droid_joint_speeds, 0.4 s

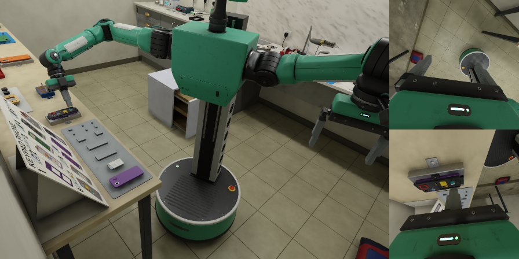R joints 102 104 -111 106 -64 70 -75, 405 -537 924, 20 51 -84, -94 35 -1, 0. L joints 148 68 -131 95 111 -103 22, 512 496 1191, 0 0 -100, 0 -100 0, 110. Torso joints 618. Base. Camera 1050 346 1521, -75 -30 -58, -43 90 9

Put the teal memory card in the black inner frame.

[-0.19, -0.23, 0.27, 0.30, -0.92, 0.38, 0.87, 1.00, 0.00, 0.00, 0.00, 0.00, 0.00, 0.00, 0.00, 0.00, 0.000, 0.000, 0.000, 0.000]
